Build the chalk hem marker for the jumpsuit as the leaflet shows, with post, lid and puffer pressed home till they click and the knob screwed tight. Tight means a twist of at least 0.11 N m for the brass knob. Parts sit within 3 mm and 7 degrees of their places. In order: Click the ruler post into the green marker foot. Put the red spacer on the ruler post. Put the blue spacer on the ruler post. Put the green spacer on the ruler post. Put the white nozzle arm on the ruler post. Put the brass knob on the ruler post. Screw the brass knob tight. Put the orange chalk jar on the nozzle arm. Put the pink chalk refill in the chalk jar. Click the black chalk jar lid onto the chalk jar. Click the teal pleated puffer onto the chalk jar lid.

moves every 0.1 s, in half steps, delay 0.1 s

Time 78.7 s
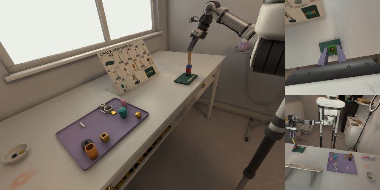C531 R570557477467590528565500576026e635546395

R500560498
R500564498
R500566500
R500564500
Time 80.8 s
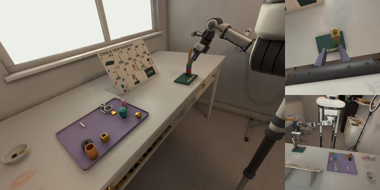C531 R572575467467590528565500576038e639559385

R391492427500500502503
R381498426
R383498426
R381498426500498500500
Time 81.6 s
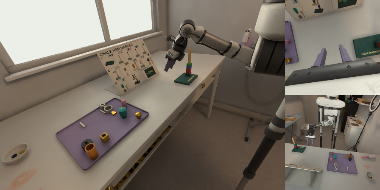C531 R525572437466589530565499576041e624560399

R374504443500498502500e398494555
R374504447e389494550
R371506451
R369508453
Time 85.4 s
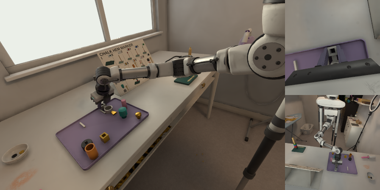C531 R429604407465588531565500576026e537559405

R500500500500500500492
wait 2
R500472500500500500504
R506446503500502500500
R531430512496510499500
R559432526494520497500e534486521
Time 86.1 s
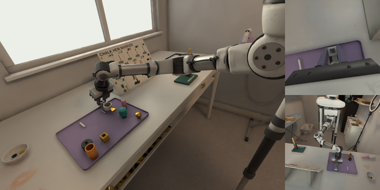C531 R430597408465589531566500575026e537557406

R590440540490530497500
R611450547489538494500
R620454550489540494500
R620454550491542495500e577476528
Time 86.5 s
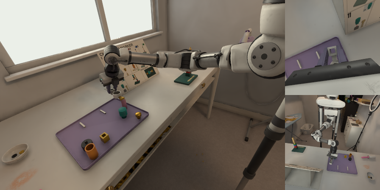C531 R449585416474591532581503558026e548555411

R622454552493542495500e586440536
R622454552495542493500e596406537
R624456553495542493500e597390529
R624456553495544495500e597392517
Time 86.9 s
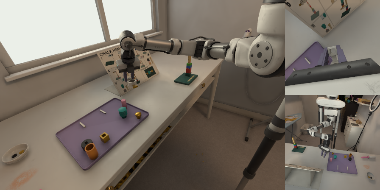C531 R474575427487593534595502532026e565544418

R624458553497544496500e598400505
R622456550499542496500e594414492
R622456550501542494500e593412484
R622460550501542494500e583432479
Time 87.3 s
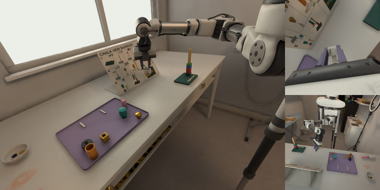C531 R499567437500594534600500501026e586524420

R622456554503542496500e583424471
R624462553504542497500e581442466
R624460553507542495500
R622460550507542495500
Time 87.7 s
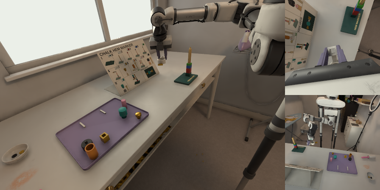C531 R525558448513593535596497471026e604509414

R622460552509542495500
R620460552510540497500
R617466550510536497500
R607474544510530497500
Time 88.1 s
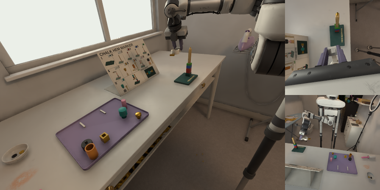C531 R550550459525590535583498444026e617504407

R582490535506518497500
R557502526
R530506514
R513504506
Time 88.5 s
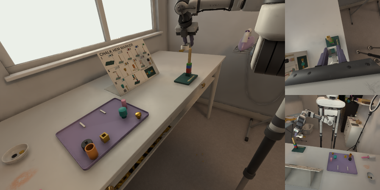C531 R566548466531589535576499435026e626503402

hold
hold
hold
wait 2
R508500519
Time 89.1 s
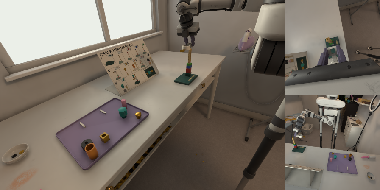C531 R567548466531588535577499436026e627503401

R515502538500502500500
R518502549
R518504549
R513512536
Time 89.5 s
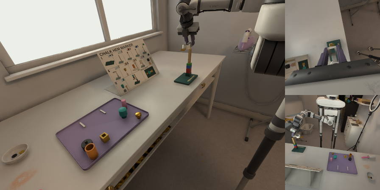C531 R570549474531589535576499435026e625504402

R508524519
R503526508
R500522502
R500518500
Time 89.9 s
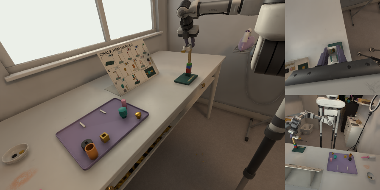C531 R571553478531588535576499435026e624506403

R500516498
R498512500
hold
hold
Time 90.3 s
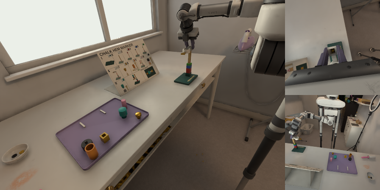C531 R571556478531588535576499435026e625508404

R500524500
R500548500
R500566500
R498570500
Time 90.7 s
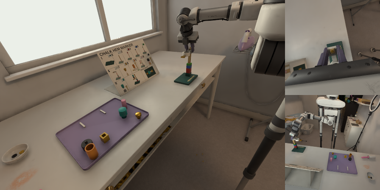C531 R571562478531588535576499435026e625510404

R498568500
R498560500
R498544500
R498528500
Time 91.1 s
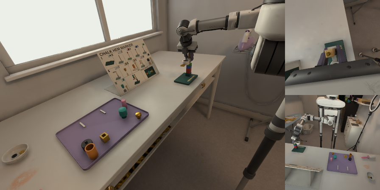C531 R571576478531588535576499435026e626517405

R498512500
R498506500
hold
hold
R500506500500500500512
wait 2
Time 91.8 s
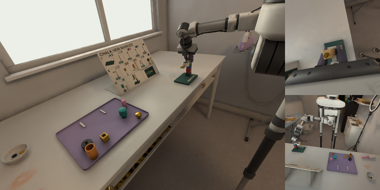C531 R571578478531588535576499435026e626518405

hold
hold
hold
R500484500
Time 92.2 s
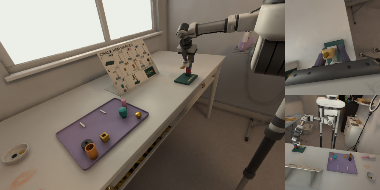C531 R571578478531588535576499435038e626519405

R500460500
R488444486496494499500
R469446462490482499500
R444466436482470496503e492482503
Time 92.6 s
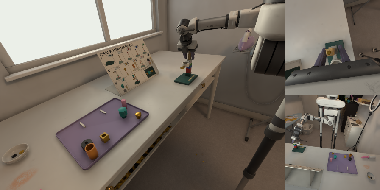C531 R571572477531589535577499436038e626515405

R424492415479460493500e483492510
R414510402477456493504e476498515
R413514398477454493500e474500517
R411514397476452495500e465504522
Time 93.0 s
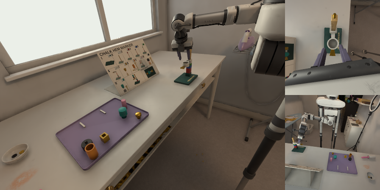C531 R556568460526592530590488459042e623512406

R411518397476452497500e458510525
R411518397476450497500e454512526
R411518397478450497500e450514528
R411518397480450499503
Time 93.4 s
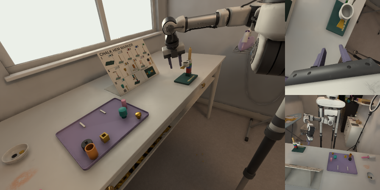C531 R538571439520595523598481495042e615514411

R411518397480450501500
R413520398482450502500
R412522400482450502500
R412522400483450504500
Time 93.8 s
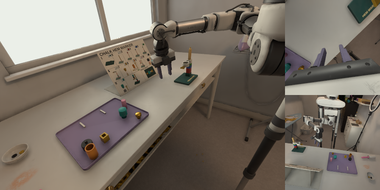C531 R519575418513598515593483533045e601517416

R412522400483450504500e409530518
R413522398485450504500e403532514
R410522399487450506500e402534509
R416526402487452508500
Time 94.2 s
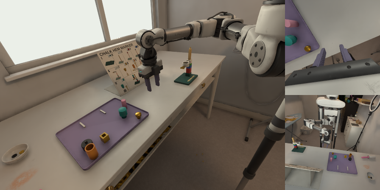C531 R501580396507599508574490566045e582522420

R421530409489454509500
R440542432491464507500
R468546464496482503500
R491538491498494502500
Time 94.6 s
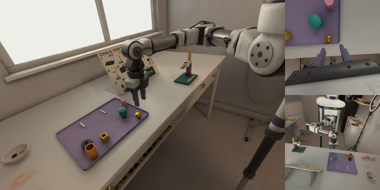C531 R485586378501600501550499587045e564528420

R498522500
R500508502
hold
hold
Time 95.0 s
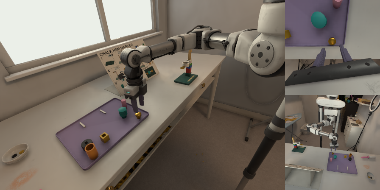C531 R484592377500600500547500588045e563531420

hold
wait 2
R494522503
R487546506
R487556506
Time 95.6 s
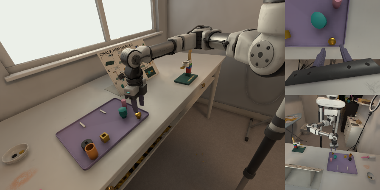C531 R484593377500600500547500588045e563532419

R493550505
R496534501
R498520500
R500510500
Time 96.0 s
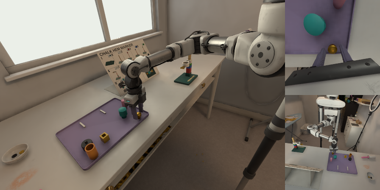C531 R482603378500600500547500588045e561537419

hold
hold
R500500500500500500480
hold
hold
